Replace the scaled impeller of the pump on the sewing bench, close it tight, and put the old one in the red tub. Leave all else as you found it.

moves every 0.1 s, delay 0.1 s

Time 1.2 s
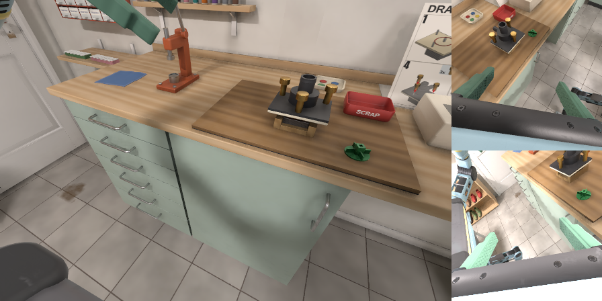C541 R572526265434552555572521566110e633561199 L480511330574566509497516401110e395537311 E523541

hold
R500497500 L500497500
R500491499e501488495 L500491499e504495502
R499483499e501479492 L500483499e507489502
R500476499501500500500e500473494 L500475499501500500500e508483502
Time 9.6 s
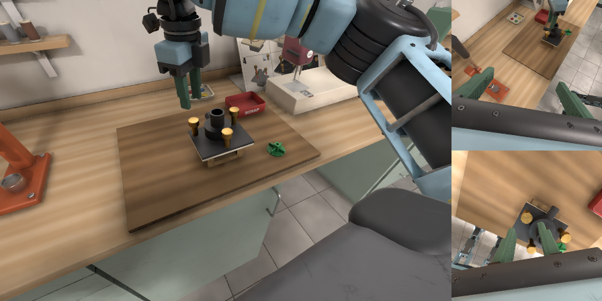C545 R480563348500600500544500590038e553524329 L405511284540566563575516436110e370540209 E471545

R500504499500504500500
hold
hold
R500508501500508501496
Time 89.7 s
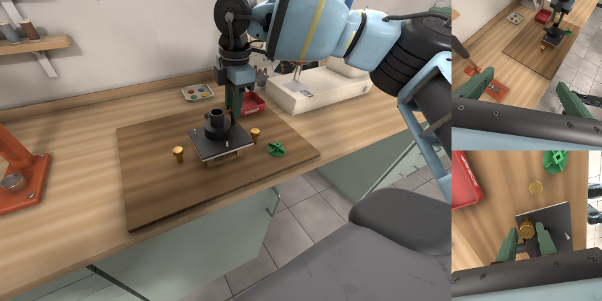C545 R504576360500600500522500402033e575529329 L405511284540566563575516436110e370540209 E471545

R500499500500508500488
R500500500500479500500
R500500500500456500500
R500500501500446500500
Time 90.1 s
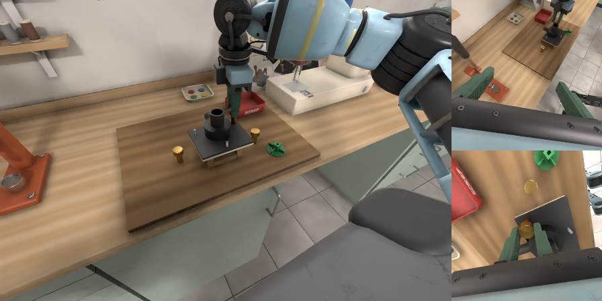C545 R504576360500600500534500406025e575528329 L405511284540566563575516436110e370540209 E471545

R500500501500444500500
R500500501500444500495e500501500
R500500501501444500500
R500500502501444500500
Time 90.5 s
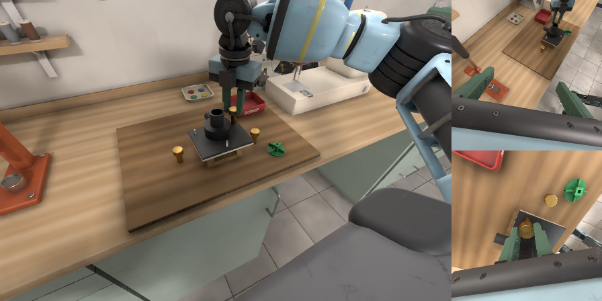C544 R504576360500600500592500461025e575530329 L405511284540566564575516436110e370540210 E471545

R499500502501444500500
R499500502501444500500
R499500502500444501500e500501501
R498500502501444501500
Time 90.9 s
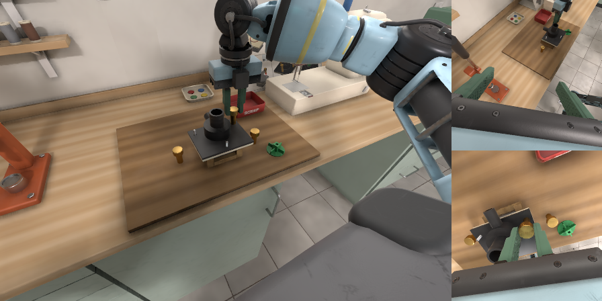C544 R505576360501600500591500543025e575532330 L405511284540566563575516436110e370540210 E471545

R498500501501444501500
R498500501501444501500
R498500501500444500500e500500500
R497500501500444500500
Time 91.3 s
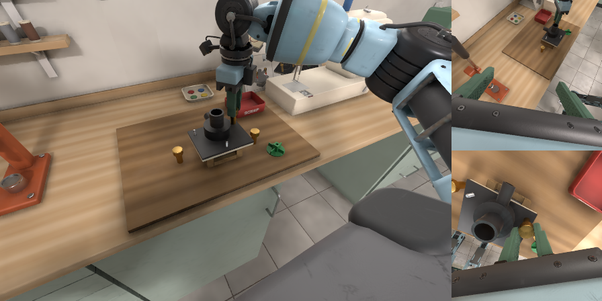C545 R505576360501600500519500598025e575532330 L405511284540566564575516436110e370540209 E471545

R497500500501444501500
R497500500500444501500
R497500500500444501500
R497500499500444500500e499499500
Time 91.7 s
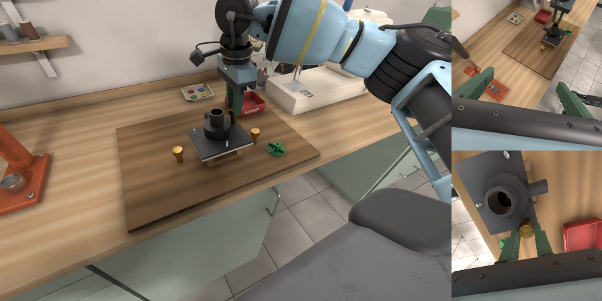C545 R505576360500600500441500581025e575534330 L405511284540566563575516436110e370540209 E471545

R498500499500444500500
R498501499500443501500
R498501499500443501500
R498500498500444500500
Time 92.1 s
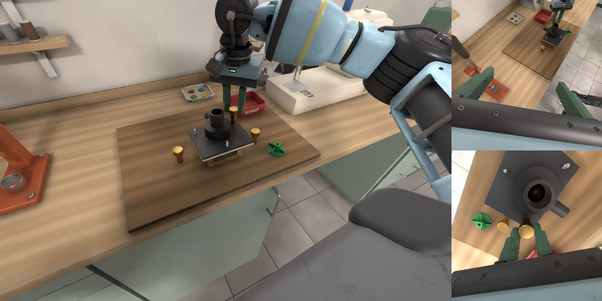C545 R505576361500600500400500510025e574534330 L405511284540566563575516436110e370540209 E471545

R499500498500444500500
R499500498500444500500e500499500
R499500499500448500500
R499500499500467500500
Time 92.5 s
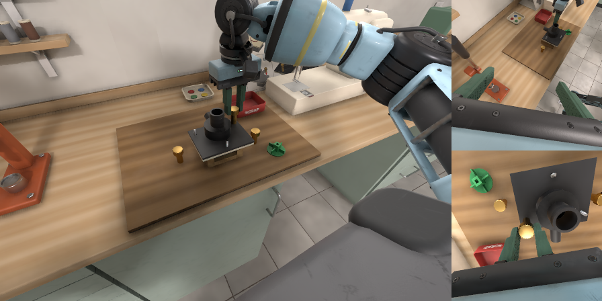C545 R505575360500600500419500442025e575534330 L405511284540566563575516436110e370539209 E471545

R500500499500488500500
hold
hold
R500500499500523500515
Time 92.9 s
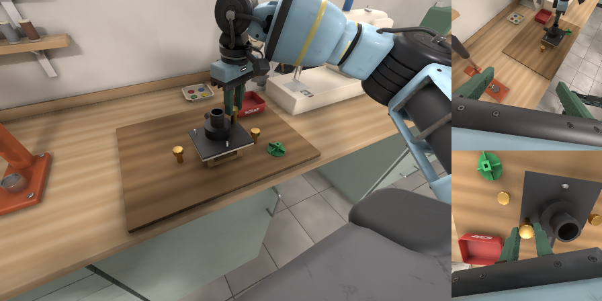C545 R504575360500600500432500427025e574535330 L405511284540566563575516436110e370539209 E471545

R500500499500546500508
R500500499500555500500
R500500500500556500500
R500501501500556500500e502497499
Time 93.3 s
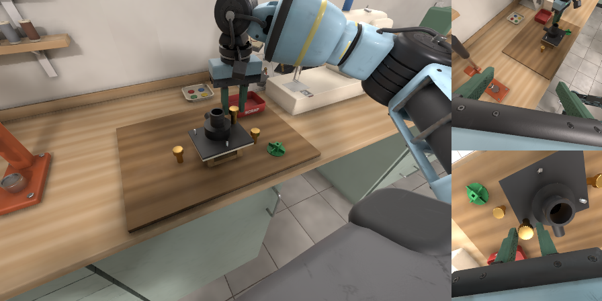C545 R504575360500600501402500482033e574535330 L405511284540566563575516436110e370540210 E471545

R500500501499556500500
R500499500499556501500
R500499500500556500500
R500501500500556500500e502496499
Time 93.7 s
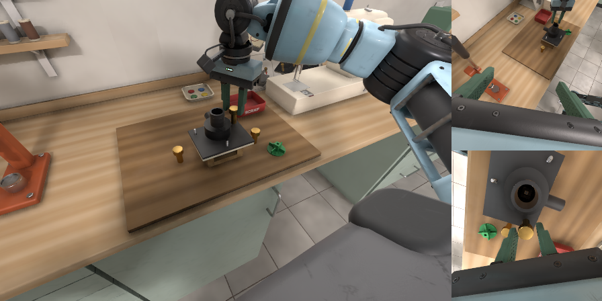C545 R505575360500600500428500569033e575533330 L405510284540566563575516436110e370539210 E471545

R500500500500556500500
R500500500500556500500
R500501500500556500500
R500500500500556500500
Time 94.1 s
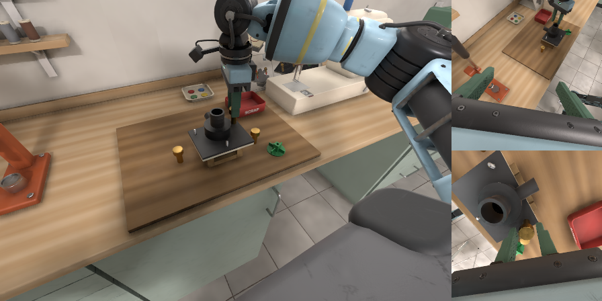C545 R504575360500600500492500600033e575532330 L405511284540566563575516436110e370539210 E471545

R500500500500556500500
R500500500500556500500e501496500
R500500500500556501500
R500499500500555501500
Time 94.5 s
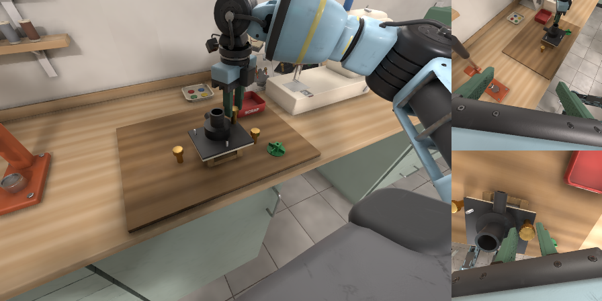C545 R504576360500600500569499573033e575532330 L405511284540566563575516436110e370540209 E471545

R500500500499556500500
R500500500499556500500e498495499
R500500500500556500500
R500500500500556500500
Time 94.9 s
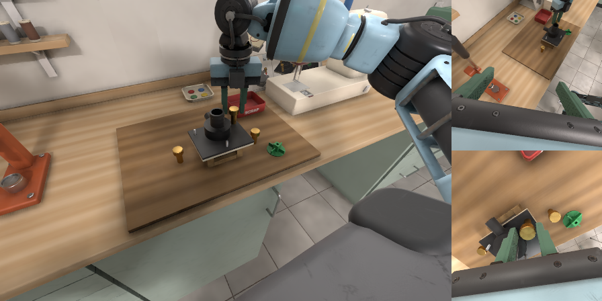C545 R504576360500600500599500488033e575530329 L405511284540566563575516436110e370540209 E471545

R500500500500556500500
R500500500499556500500
R500500500499556500500e499494499
R500500500500556500500
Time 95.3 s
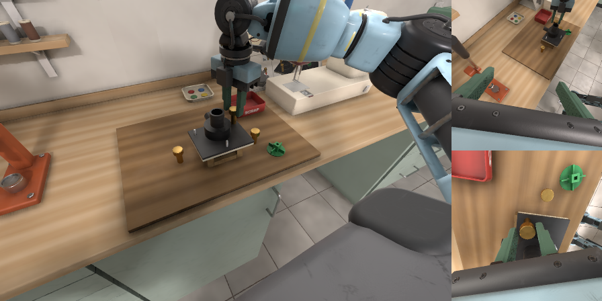C545 R505576360500600500566500425033e575530329 L405511284540566563575516436110e370540209 E471545

R499500500500552500500
R500500500500532500500
R500500500500508500488
R500500500500479500500
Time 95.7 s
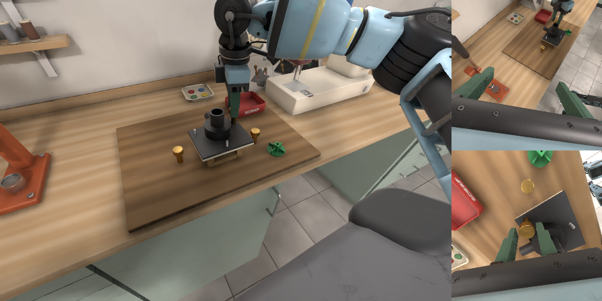C545 R504575360500600501513501401030e575528329 L405511284540566563575516436110e370539209 E471545

R500500500500456500500
R500500501500445500500
R500500501500444500500e500501500
R500500502501444500495
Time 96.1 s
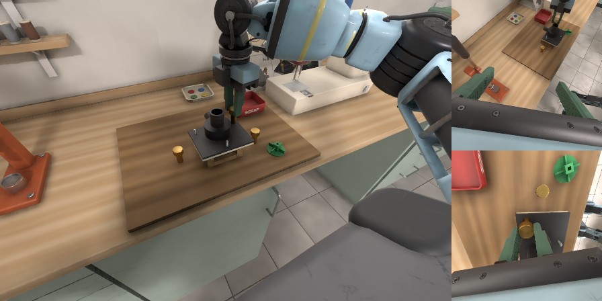C544 R504575360500600500576500435025e575529329 L405511284540566564575516436110e370540210 E471545

R500500502501444500500
R500500502501444500500
R499500502501444500500
R499500502501443500500e499500500
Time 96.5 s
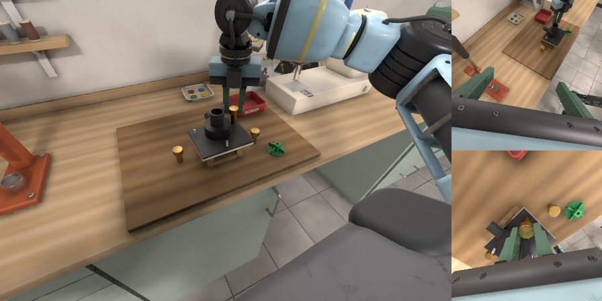C544 R505575360500600500600500501025e575531329 L405510284540566564575516436110e370539210 E471545

R498500502501443500500
R498500502501444501500
R498500502501444501500
R498500502501443501500
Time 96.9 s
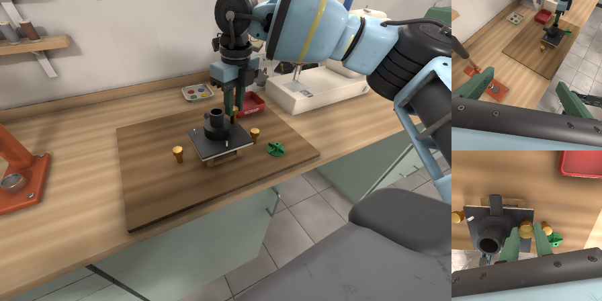C544 R505575360501600500558500581025e575532330 L405511284540566563575516436110e370540210 E471545

R497500501501443501500e499499501
R497500501501444501500
R497500500501444501500
R497500500500443501500
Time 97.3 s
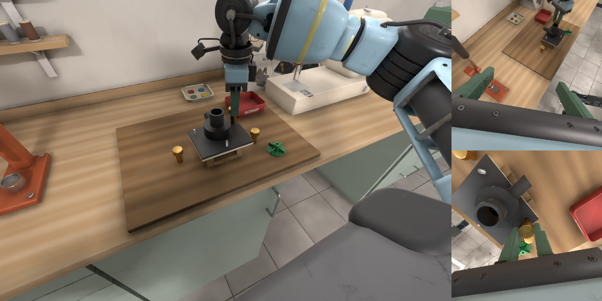C545 R505575360501600500479500598025e575532330 L405511284540566563575516436110e370540209 E471545

R497500500500443501500
R497500499500443501500
R497500499500444500500e499500500
R497500499500444500500
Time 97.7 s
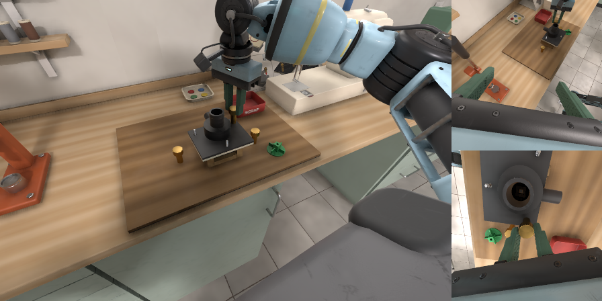C545 R505575360501600500413501550025e574533330 L405511284540566563575516436110e370539209 E471545

R498500499500443501500
R498500498500443501500
R499500498500443501500
R499500498500443500500e500499500
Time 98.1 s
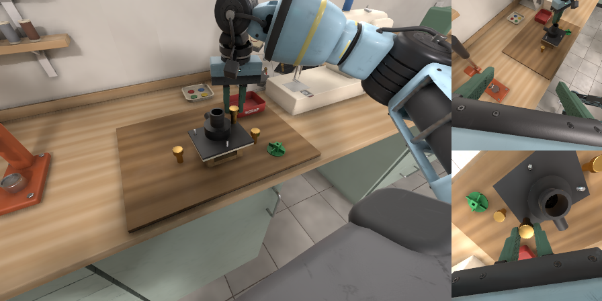C545 R505575360500600500405500469025e574535330 L405511284540566563575516436110e370539209 E471545

R499500499500447500500
R499500499500467500500
R500500499500488500500
hold
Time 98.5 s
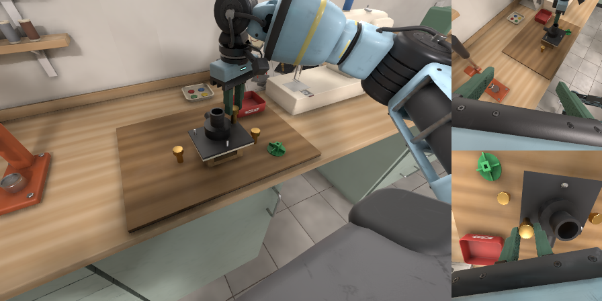C545 R504575360500600500431501427025e574534330 L405510284540566563575516436110e370539209 E471545

hold
R500500499500523500515
R500500499500546500508
R500500499500556501500
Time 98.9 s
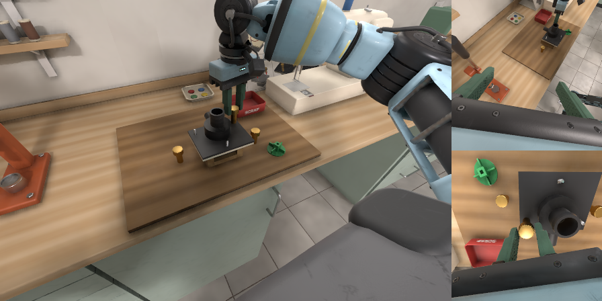C545 R504575360500600501412501453040e574534330 L405510284540566563575516436110e370539210 E471545

R500500500500556501500
R500501501499556500500e501496499
R500501500499556500500
R500499500500556500500
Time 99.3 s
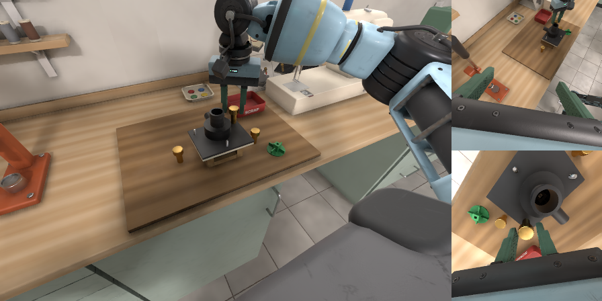C545 R504576360500600500406500534033e574534330 L405511284540566563575516436110e370540209 E471545

R500500500500556500500
R500500500500556500500
R500500500500556500500e502496499
R500500500500556500500
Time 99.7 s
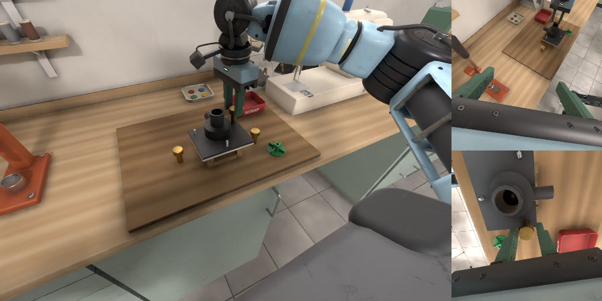C545 R504576360500600500453500588033e574534330 L405511284540566563575516436110e370540209 E471545

R500499500500556501500
R500500500500555501500
R500500500500555500500
R500500500499556500500e500497500
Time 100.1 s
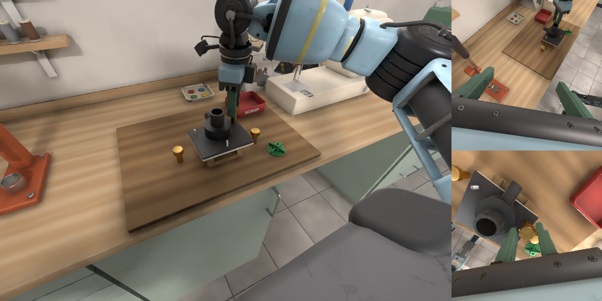C545 R504575360500600501533499594033e575532330 L405511284540566563575516436110e370539209 E471545

R500500500499556500500
R500500500500556500500
R500500500500556500500
R500500500500556500500e500494498
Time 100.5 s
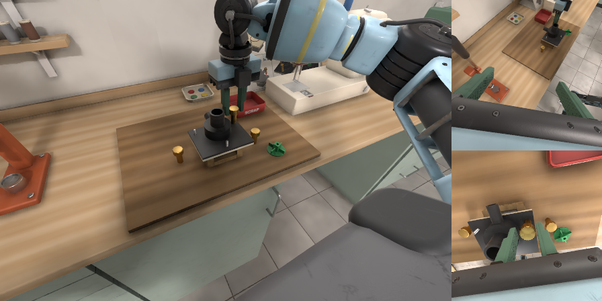C545 R504575360500600500596500529033e575531330 L405511284540566563575516436110e370540209 E471545

R500500500500556500500
R499500500500556500500
R500500500499556500500
R500500500499556500500
